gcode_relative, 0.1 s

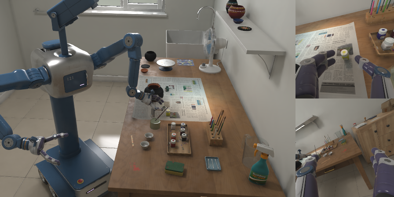R 581 -312 174, 67 72 -14, 63 -67 -40, 126, tips 0 -75 146, 12 74 147, -12 74 147. L 504 438 89, 48 70 -52, 70 -67 -25, 48, tips 0 33 145, 12 -32 146, -12 -31 146. Camera 1598 -669 1028, -65 58 -50, 66 75 1

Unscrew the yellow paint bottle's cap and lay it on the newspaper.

T2 G91 G1 X4.6 Y7.0 Z-6.8 A0.0 B0.0 C0.0 S48.3
